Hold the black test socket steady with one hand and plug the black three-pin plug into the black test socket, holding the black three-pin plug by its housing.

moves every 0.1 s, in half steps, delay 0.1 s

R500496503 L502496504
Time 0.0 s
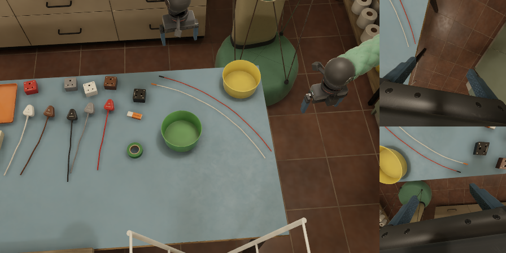C563 R489807497500600500402500478110e435720607 L613810425500600500598500522110e709773506

R488506498497502500500
R468520488496506502500
R443538478494510500500
R425552470493512499460 L502498501
R417562468492512501500
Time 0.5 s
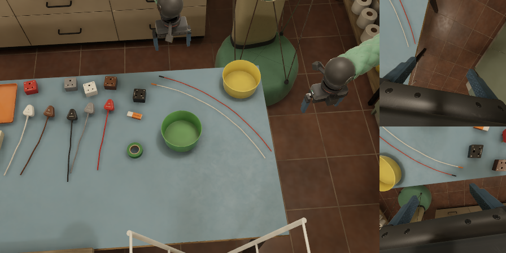C563 R478815492500600496401500484089e433723607 L613810426500600500598500522110e709773506

R415564467492512501500
R419564468492512501500e485532466
R422570468492512501500e484534463
R429574469493512502500
R432580468492512501500
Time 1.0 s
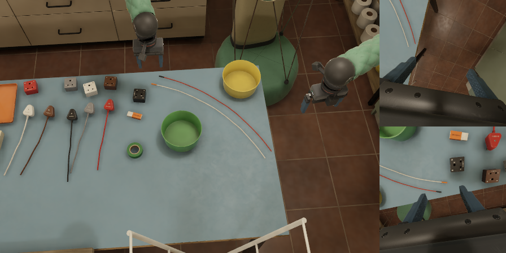C563 R457835482500600490400499495070e430730602 L613810426500600500598500522110e709773506

R444580470492514501500
R455580475492514501500
R473566482492510501500
R486550488493508499500
R495528493496506502500
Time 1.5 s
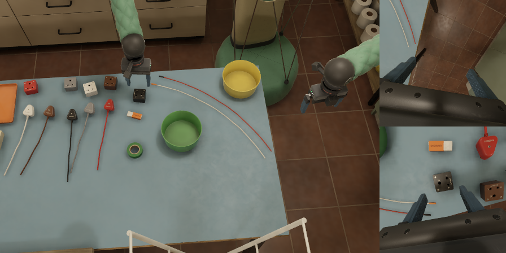C563 R446854475500599484400500506070e426739595 L612810425500600500598500522110e709773506

R501510498
hold
hold
hold
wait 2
R502492504
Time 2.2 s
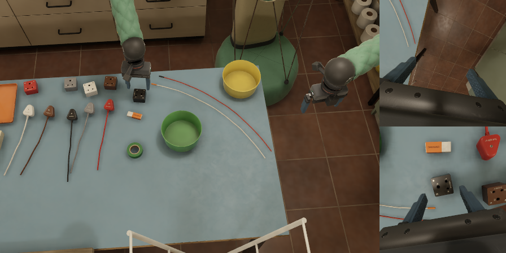C563 R446856475498599483400500507070e426740594 L613810425500600500598500522110e709773506

hold
hold
hold
R501518496498500499500
R501540490
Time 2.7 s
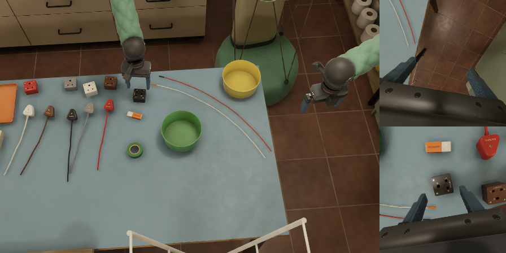C563 R446857475499598483400500507070e426741594 L613810426500600500598500522110e709773506

R499548492
R500544494
R501530496
R501520498500500500460
R502510501500502500460
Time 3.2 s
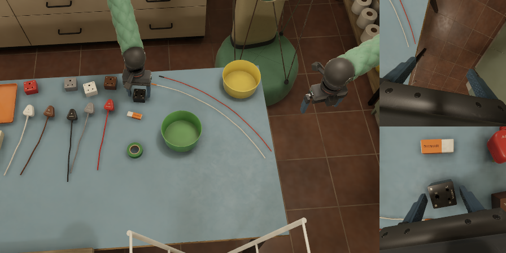C563 R446868472499598483400500507070e424748589 L612810425500600500598500522110e709773506

R502502501500500500460
R502496501500500500460
R502496501500500500490
R500496503499500502490
R502496504499500502490
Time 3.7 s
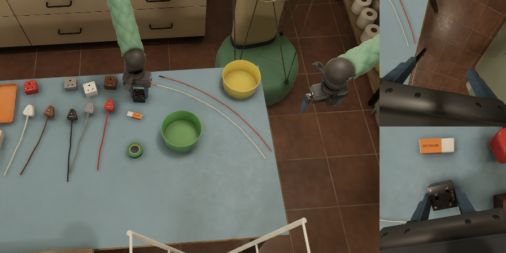C563 R446869472499598483400500507049e424748589 L613810425500600500598500522110e709773506

hold
hold
hold
R510484501500492500500
R521472500500484500500
R541464498498474499500
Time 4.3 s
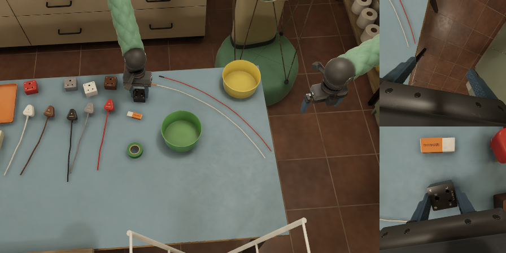C563 R447867472499598483400500504049e424747589 L613810425500600500598500522110e709773506

R559460495498466499500
R575464493500464500500
R584472491500464500500
R590480487500464500500
R588488486500464500500
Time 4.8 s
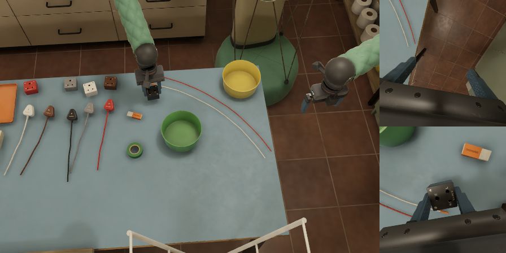C563 R466859470505598483404500473049e423752587 L613810425500600500598500522110e709773506

R588494486500464500500
R591494483500462500500
R588494480498464499500
R588496477498464499500
R586498473500464500500
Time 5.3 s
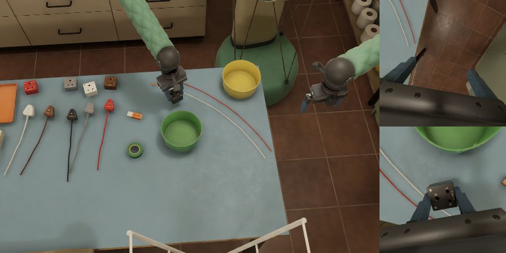C563 R489859465510598486418500442049e421771577 L613810425500600500598500522110e709773506

R585498468500462500500
R582496462500462500500
R578496461500464500500
R573500455500464500500
R568504448500464500500
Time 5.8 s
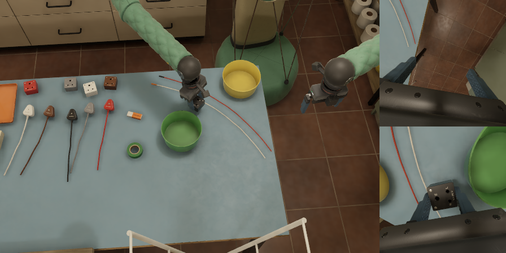C563 R510859455515598491443501418049e427808560 L612810425500600500598500522110e709773506

R558512447499464502500
R544518451497464500500
R527522462498466499500
R516524475500470500500
R508522488499480502500 L499496504
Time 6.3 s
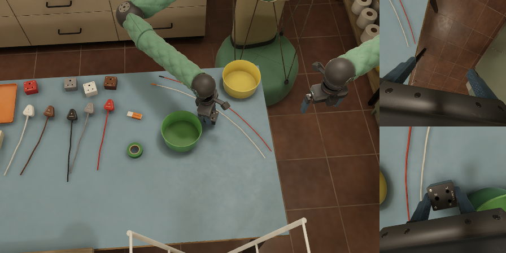C563 R522864443518598496472501404049e439827546 L613810425500600500598500522110e709773506

R504520495499488502500
R500514500
R502508501 L503496503
R502502501
hold
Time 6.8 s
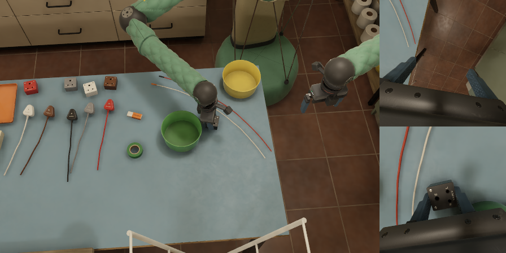C563 R523869441517598497480500402049e440828545 L613810426500600500598500522110e709773506

hold
R500498503500500500513
hold
hold
hold
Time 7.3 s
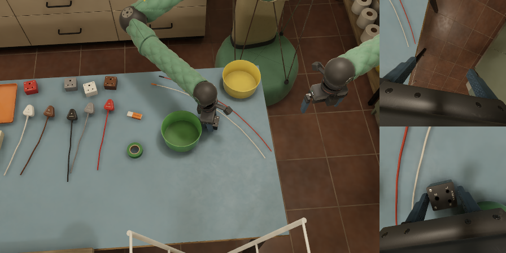C563 R523869441517598497480501402062e440828545 L612810425500600500598500522110e709773506

R503482503
R503458503
R495428503
R483404504500504500500
R462402507501508498500
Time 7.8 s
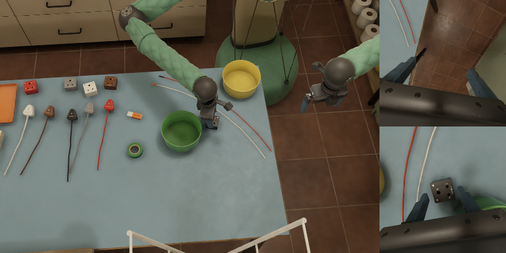C563 R521856441517598497479500402062e439824544 L613810425500600500598500522110e709773506

R433418514503514500500
R408440519504518501500 L490502505500496503500
R397464519504520501500 L471508509502486510500
R391480517504522501500 L451516511504480517500
R388488515504522501500 L436522514506476521500
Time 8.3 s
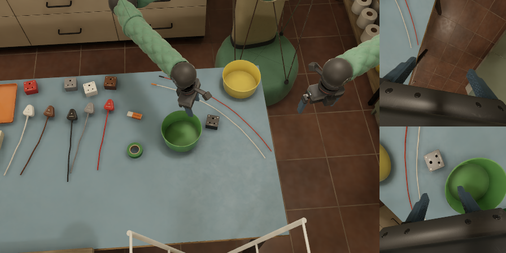C563 R497843445516599497463504407062e429807557 L607812427494600501595506530110e708776505

R389490513504522501500 L429528516507474522500
R389492510504522501500 L426528516507472522500
R390492509503522503500 L429526516509474521500
R386492508505522504500 L428528517510474522500
R387492506504522501500 L428530517513474522500
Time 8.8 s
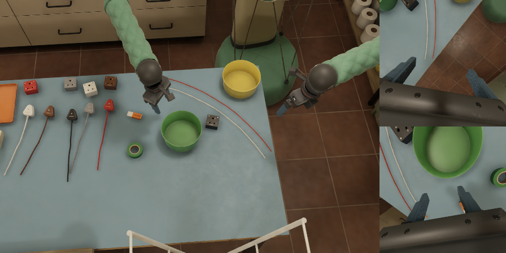C563 R467841446515599498445507417062e423788569 L587820430474596505582519554110e701788503

R390494503504522501500 L429530516513474522500
R387494503503522503500 L428532517514474520500
R390496506503522503500 L432532515514476520500
R385494505503522503500 L429534516514476520500
R387496503503522503500 L430534517516476519500
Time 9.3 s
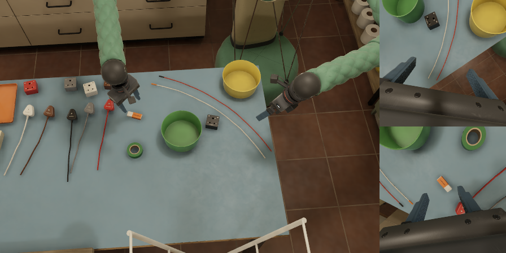C563 R436841446514599499429509430062e421779574 L567830433455589509563524574110e693801502

R388498502505522504500 L435534515517476520460
R387500503505522504500 L432538515519476521460
R388504502503522503500 L435542515520478520466
R391506501502522504500 L439540513518480518500
R387508503502522504500 L440544515520480520500
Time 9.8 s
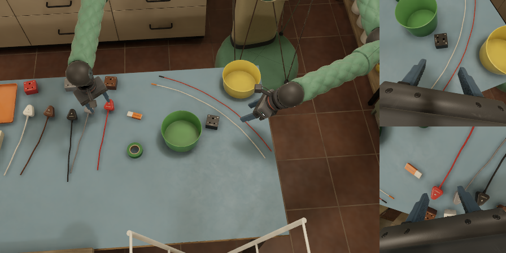C563 R406842445512599500416510447062e422784571 L549841436438577513542519589068e685816503

R391512504503522503500 L443546514521480518500
R397516504503522503500e523592436 L449548514524480518500
R409526501505520504500 L453546512524480518500
R433528501502516504500 L467538508521484518500
R461534503502512504500 L478528507518488516500
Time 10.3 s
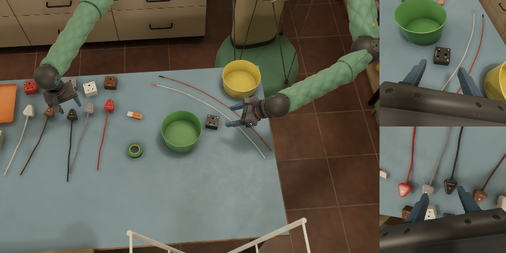C563 R380848444511599501408511463062e426799561 L536854439424563516524504597068e678832507

R482524506502508504500 L489516507512490510500
R496510505
hold
L500496503
hold
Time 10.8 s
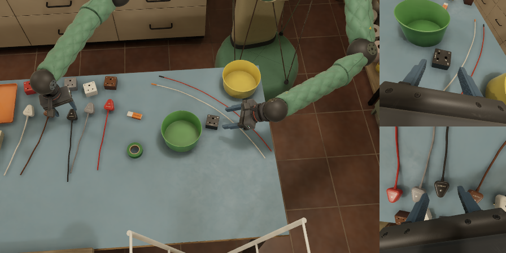C563 R377852444510600501406510467062e427801559 L534856439420559515519500598068e677837509

hold
R503496505
L505494504
L505492504
hold
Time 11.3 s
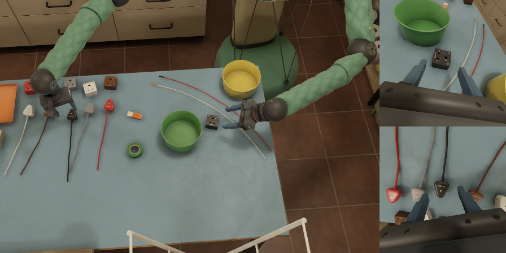C563 R377852444510600501406509467062e427801559 L534856439421559515519500598068e678836509

L500496503
hold
R502500507 L500500503
R504520514499500502500 L485520505
R506544521 L466542505500502500500
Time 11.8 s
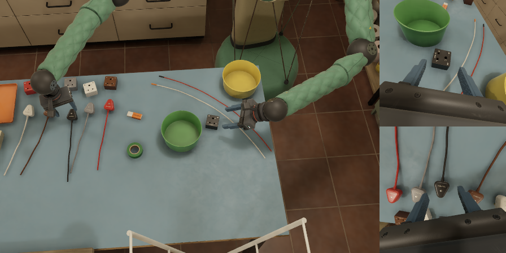C563 R377854445509600501406509466062e426801560 L533858439421559515519500598068e677837509

R504554520 L461548509
R504548511 L469538508
R508532506 L479528506
R508520506499500502460 L488518505500500500460
R503506505499500502460 L493506505500500500460
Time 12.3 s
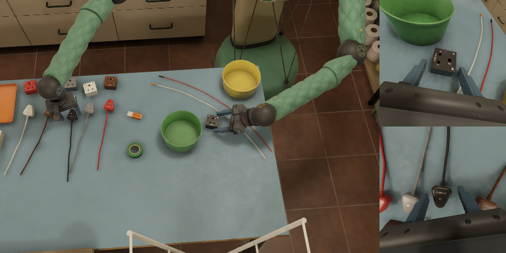C563 R378866446509600501406509466057e425801563 L525868440421559517520500598060e669841511

R502500507499500502460 L496500505500500500460
R500498506498500499490 L500498503500500500490
R500496506498500499490 L500498503500500500490
R500496506500500500490 L502498501500498500490
hold
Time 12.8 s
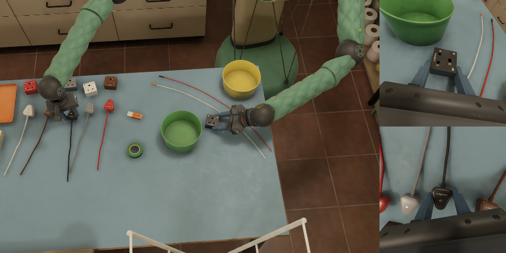C563 R378866446509600501406509466039e425802563 L524868441421559516520500598049e668841511

hold
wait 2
R502476507494500500500
R502450507486500501500
R499420510476500500500
R502406510469500500500 L502498504
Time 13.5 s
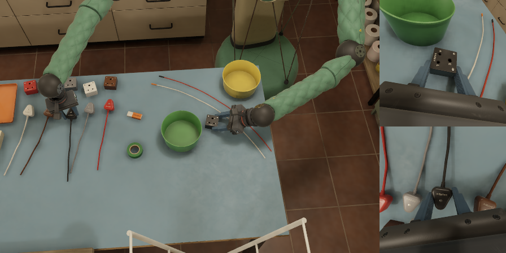C563 R378861446509599495406506466039e423790569 L524868441421559516520500598049e668841511

R502410507469500500500
R502426504474500499500
R503456503
R502482501
L500498500
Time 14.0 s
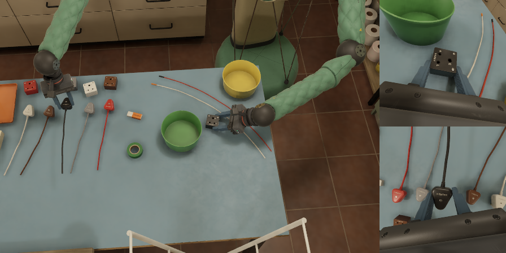C563 R379844447509597476406500465039e422769577 L525868441421559516519500598049e668841511

R502496504 L502498501
hold
L502498504
R503494505
hold
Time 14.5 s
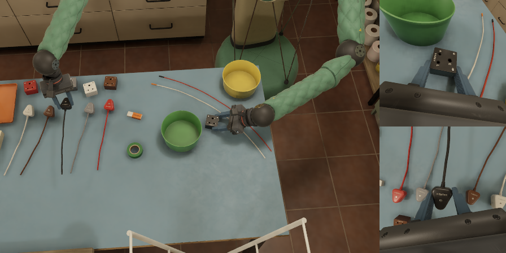C563 R378844446509597476406500465039e422769577 L524868441421559516520500598049e668841511

hold
R505494504
hold
hold
hold
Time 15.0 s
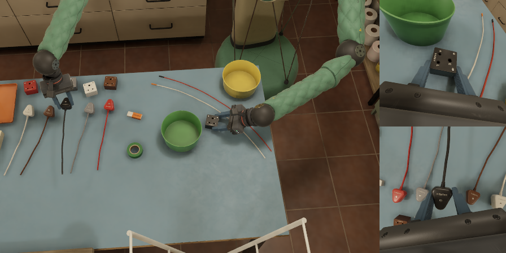C563 R378844447509597476406500465039e422769577 L525868441421559516520500598049e668841511

hold
hold
hold
R529482503497502500500
R558470500
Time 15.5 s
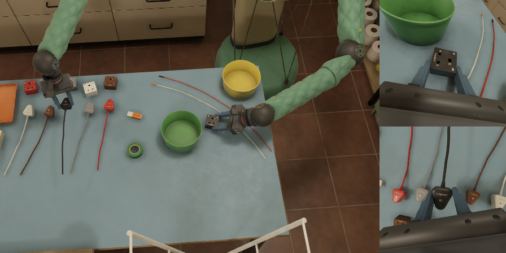C563 R379844447509597476406500465039e422767578 L524868441421559516520500598049e668841511

R584460498499504502500
R600464496
R606476496498502499500
R606490496498504499500
R607498494
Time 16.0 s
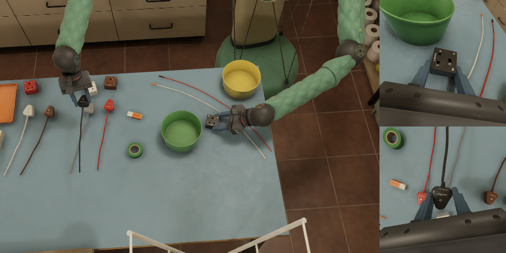C563 R402838446508596474405499469039e423756583 L525868441421559516520500598049e668841511

R606496496498504499500
R605496497
R606494496500502500500
R609494496500504500500e500518476
R603496496e499522473
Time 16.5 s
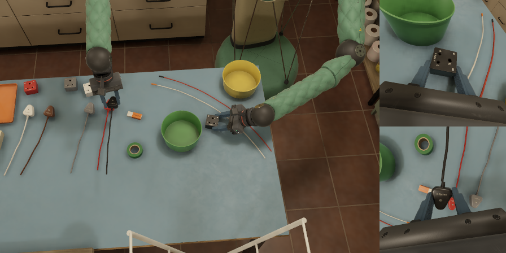C563 R431838444506596474404499472039e424753582 L525868441421559516520500598049e668841511

R605496497498504499500e498530472
R603496496e498538469
R606496496500504500500
R606496496
R608494497500504500500
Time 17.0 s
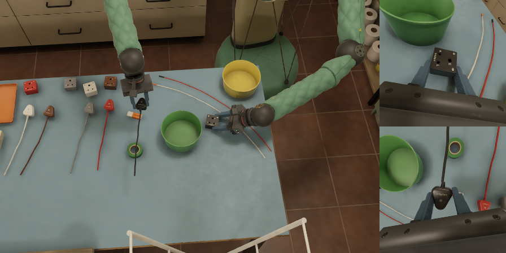C563 R458838442505596474403499476039e424757577 L525868441421559516520500598049e668841511

R602496498
R580496502498502499500e496588462
R551496504e501546472
R540492503498502499500e506506474
R543496502e513484466
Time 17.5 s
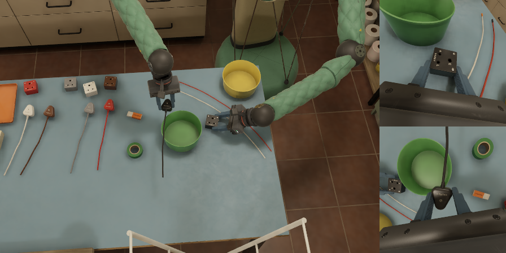C563 R479838441505596473402499478039e424767570 L524868441421559516520500598049e668841511

R547496501e521458460
R564494499500502500500e529430454
R582494499e540420437
R596502498500502500500e548422428
R602512498498504499500e556426422
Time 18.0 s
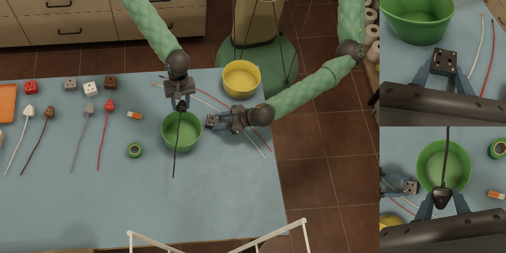C563 R496838440504596473402498480039e431751559 L525868441421559516520500598049e668841511

R599526498498504499500
R586536497
R567546499500502497500
R548552502500504497500
R530548502
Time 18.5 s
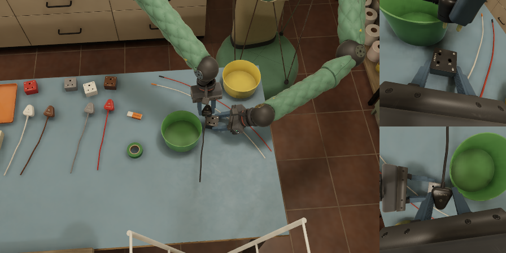C563 R518848439504596473401499483039e444740542 L525868441421559516520500598049e668841511

R516536503
R506522502
hold
hold
hold
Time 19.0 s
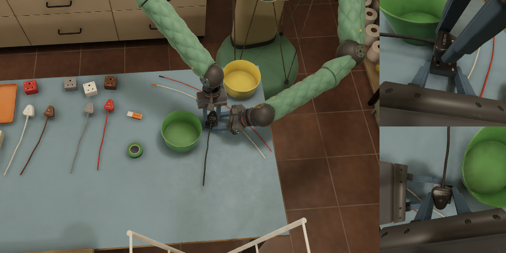C563 R521856439504596473401500484039e446740538 L525868441421559516520500598049e668841511

R502496504
hold
hold
hold
R502500501502500501500
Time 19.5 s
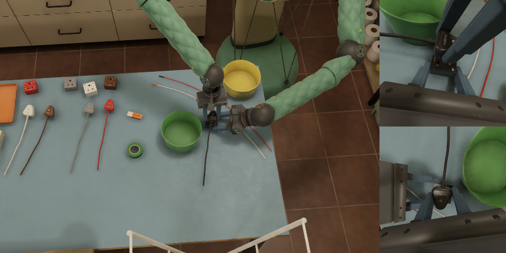C563 R521856439504596473401500484039e446740538 L525868441421559516520500598049e668841511

R502504501
R502508501502502501500
R500508503
R500510503
R500514503
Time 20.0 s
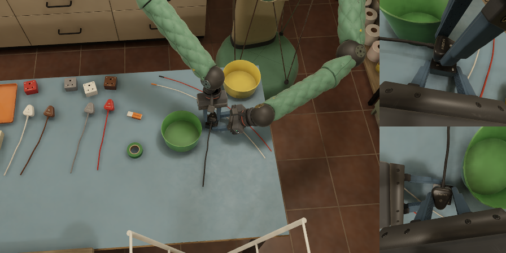C563 R521859439503597474401499485039e448740536 L525868441421559516520500598049e668841511

R500516503
R500518503
R500520503
R500524503
R500524503
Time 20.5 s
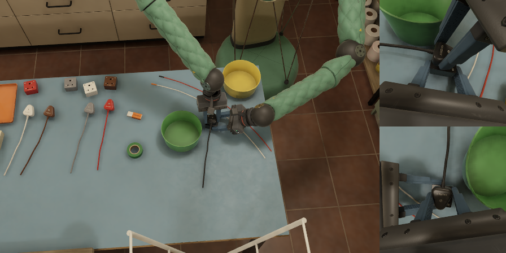C563 R521862439503596474401499485039e449741534 L525868441421559516520500598049e668841511

R500526503
hold
hold
R499508504
R499498504
